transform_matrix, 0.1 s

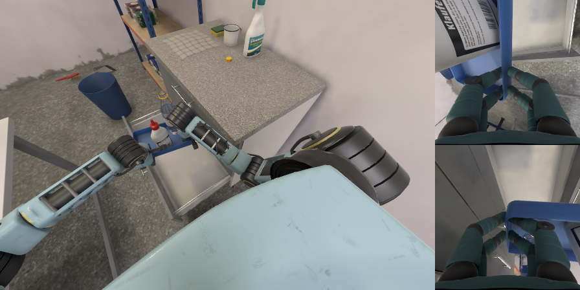R 490 -167 752, 32 -20 -93, 22 97 -13, 0, tips 19 -5 130, 19 7 127, -19 6 130, -19 -7 129. L 493 43 753, 44 -3 -90, -88 22 -43, 0, tips 18 6 130, 19 -7 131, -19 -7 131, -19 6 130. Camera 110 -39 1289, 42 -30 -86, -57 -82 0
right matrix: -0.922 0.224 0.317 0.490 0.166 0.966 -0.200 -0.167 -0.351 -0.132 -0.927 0.752; gripper: 0.000; thumb: 0.019 -0.005 0.130; index: 0.019 0.007 0.127; middle: -0.019 0.006 0.130; ring: -0.019 -0.007 0.129
left matrix: -0.205 -0.875 0.438 0.493 -0.976 0.216 -0.026 0.043 -0.072 -0.433 -0.899 0.753; gripper: 0.000; thumb: 0.018 0.006 0.130; index: 0.019 -0.007 0.131; middle: -0.019 -0.007 0.131; ring: -0.019 0.006 0.130

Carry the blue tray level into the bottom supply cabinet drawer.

right matrix: -0.919 0.228 0.323 0.489 0.168 0.965 -0.202 -0.167 -0.357 -0.131 -0.925 0.724; thumb: 0.018 0.016 0.117; index: 0.019 -0.022 0.106; middle: -0.019 -0.030 0.102; ring: -0.019 0.029 0.099
left matrix: -0.206 -0.873 0.442 0.493 -0.976 0.214 -0.031 0.043 -0.067 -0.437 -0.897 0.726; thumb: 0.018 -0.017 0.116; index: 0.019 0.032 0.096; middle: -0.019 0.032 0.096; ring: -0.019 -0.027 0.107
